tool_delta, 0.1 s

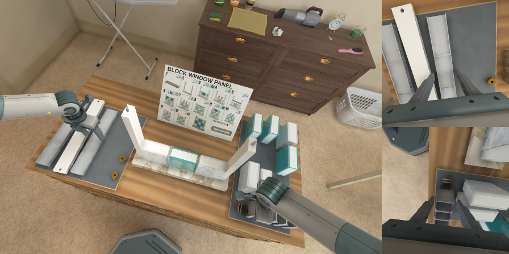R 339 759 67, 24 97 -6, 26 0 97, 69. L -382 822 384, 0 100 0, 97 0 -25, 69. Base. Camera 878, 9 87 48, 100 -10 0

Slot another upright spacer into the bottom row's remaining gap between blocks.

R506500522500500500500 L500500500 B500500500
